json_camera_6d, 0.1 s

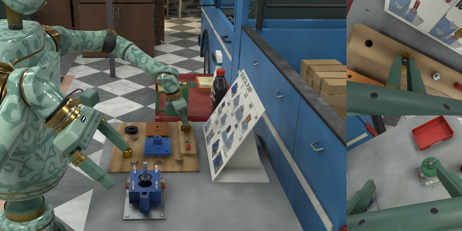R -113 92 826, 67 68 30, -12 50 -86, 110. L 48 27 1682, 33 82 47, 28 39 -88, 11. Base. Camera 763, 1 -92 -40
{"right": {"position": [-0.113, 0.092, 0.826], "rotation": [0.729, -0.540, -0.420, -0.122, 0.502, -0.856], "gripper": 0.110}, "left": {"position": [0.048, 0.027, 1.682], "rotation": [0.902, -0.421, 0.097, 0.277, 0.394, -0.876], "gripper": 0.011}, "base": [0.000, 0.000, 0.000]}

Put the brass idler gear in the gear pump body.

{"right": {"position": [-0.114, 0.092, 0.826], "rotation": [0.729, -0.540, -0.421, -0.122, 0.502, -0.856], "gripper": 0.110}, "left": {"position": [0.048, -0.012, 1.663], "rotation": [0.905, -0.417, 0.089, 0.268, 0.395, -0.879], "gripper": 0.000}, "base": [0.000, 0.000, 0.000]}
